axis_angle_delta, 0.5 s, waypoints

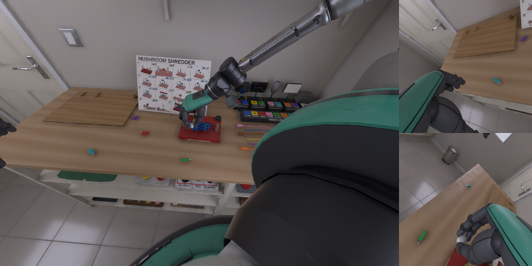R 381 -249 179, 8 5 -100, 53 84 9, 7, tips 15 34 124, 24 56 126, 6 56 125, -10 43 56, -22 42 51. L 486 188 280, 0 0 -100, -100 0 0, 96, tips 15 12 123, 21 -106 124, 4 -106 125, -13 -107 122, -28 -104 102. Base. Head -37 46. Camera 78 -49 525, 53 -42 -74, -60 -80 2

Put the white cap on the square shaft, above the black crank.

right position: 10.0 -1.7 3.0; rotation: 0.18 -0.49 -0.86 26.5; gripper: 0.0; thumb: 0.3 1.3 -0.4; index: -0.2 -1.0 -0.4; middle: 0.0 -0.6 -0.2; ring: 0.0 -0.1 0.0; little: 0.0 0.0 0.0
left position: 0.1 0.0 0.0; rotation: -0.79 0.60 -0.09 0.1
base: 0.0 0.0 0.0
head: -0.1 -0.1
